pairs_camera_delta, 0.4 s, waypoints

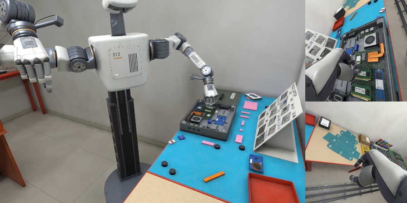R -304 -46 560, 5 91 41, 58 31 -76, 15, tips 15 25 125, 15 68 125, 6 43 74, -10 41 66, -22 39 60. L 350 30 1239, 5 91 41, -1 -41 91, 0, tips 15 -42 123, 17 -53 124, 6 -44 71, -10 -40 63, -21 -40 56. Base. Camera 628, -5 -91 -41

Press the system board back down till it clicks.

R: position x=+0 y=+0 z=+0 grip=-1 thumb thumb_x=+0 thumb_y=+1 thumb_z=+0 index index_x=+0 index_y=+0 index_z=+0 middle middle_x=+0 middle_y=+0 middle_z=+0 ring ring_x=+0 ring_y=+0 ring_z=+0 little little_x=+0 little_y=+0 little_z=+0 | L: position x=+9 y=+15 z=+11 rotation rx=+0.0 ry=-0.4 rz=-0.3 thumb thumb_x=+1 thumb_y=-11 thumb_z=-5 index index_x=+2 index_y=+10 index_z=-5 middle middle_x=+0 middle_y=+0 middle_z=-1 ring ring_x=+0 ring_y=+0 ring_z=+0 little little_x=+0 little_y=+0 little_z=+0 | base forward=+0 left=+0 turn_left=+0.0
